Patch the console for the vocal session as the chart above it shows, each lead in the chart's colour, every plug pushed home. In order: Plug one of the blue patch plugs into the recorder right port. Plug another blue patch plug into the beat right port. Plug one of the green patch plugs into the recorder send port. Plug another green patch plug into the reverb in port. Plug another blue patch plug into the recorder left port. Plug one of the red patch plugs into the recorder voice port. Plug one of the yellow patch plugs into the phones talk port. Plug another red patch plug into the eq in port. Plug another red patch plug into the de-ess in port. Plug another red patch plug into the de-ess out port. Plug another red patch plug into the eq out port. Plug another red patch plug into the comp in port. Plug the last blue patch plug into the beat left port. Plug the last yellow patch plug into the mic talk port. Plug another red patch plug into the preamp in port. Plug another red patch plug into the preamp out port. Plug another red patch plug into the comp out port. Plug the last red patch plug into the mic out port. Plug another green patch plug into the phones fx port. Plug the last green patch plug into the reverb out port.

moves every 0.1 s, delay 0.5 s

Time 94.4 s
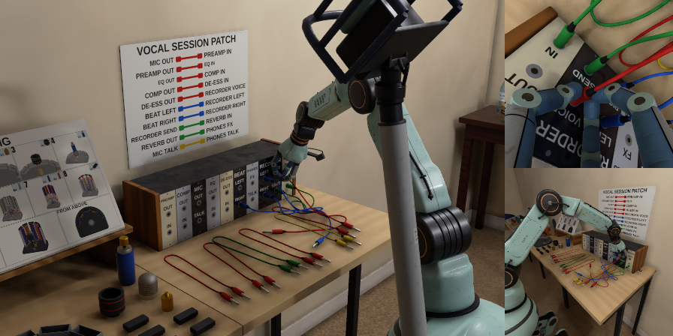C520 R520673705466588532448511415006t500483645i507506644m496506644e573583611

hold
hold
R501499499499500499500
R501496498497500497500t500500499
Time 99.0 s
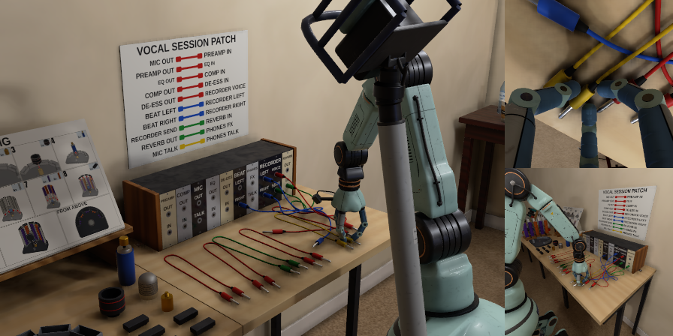C520 R565696640500600500554500584022t500481646i516510646m483510646e583567586

Ri496497500m500499500
Rt500499500i496497500m499500500
Rt500513495i488493493m512492493
Rt500523488i476486481m526485481
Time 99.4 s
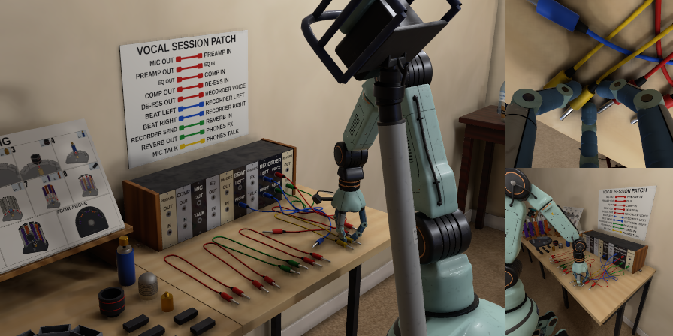C520 R565696640500600500554500584018t500483647i515509647m486509646e583567586

Rt500530481i469481470m533480471
Rt500529481i473481474m526482477
Rt500528483i476482478m521483482
Rt500522488i482485486m514486489
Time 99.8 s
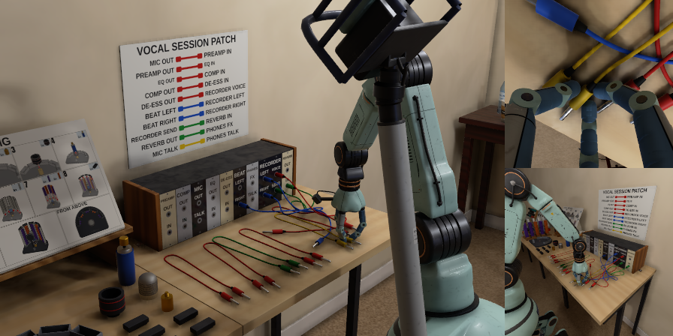C520 R565696640500600500554500584015t500481647i511507647m487508647e583567586

Ri483485486
hold
Rm514485488
R500500500
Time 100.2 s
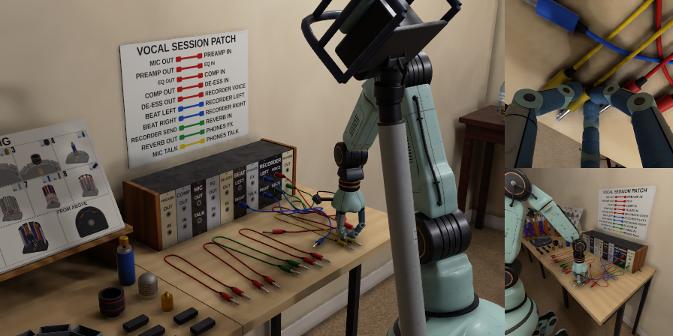C520 R565696640500600500554500584005t500484646i506506643m496506643e583567586

R500498500
R500495500i483484485m513485488
R500490500
R500486501500496500500t500523487m512485489
